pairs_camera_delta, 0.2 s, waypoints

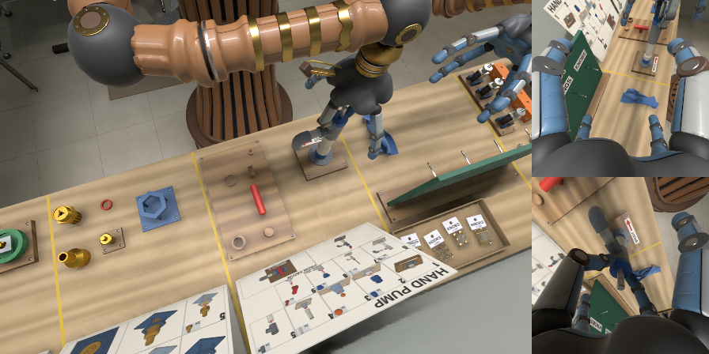R 178 -143 664, -5 32 95, 81 -55 23, 34, tips 0 -27 177, 115 0 177, 0 27 178, -116 0 177. L 468 -208 654, -64 67 37, -76 -51 -41, 195, tips 0 110 179, 110 0 179, 0 -110 179, -110 0 179. Camera 816, 3 -32 -95

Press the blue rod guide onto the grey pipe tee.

R: position x=+0 y=+1 z=+5 grip=-15 thumb thumb_x=+0 thumb_y=+28 thumb_z=-17 index index_x=+0 index_y=+0 index_z=+0 middle middle_x=+0 middle_y=-39 middle_z=-26 ring ring_x=+0 ring_y=+0 ring_z=+0 | L: position x=+0 y=+0 z=+0
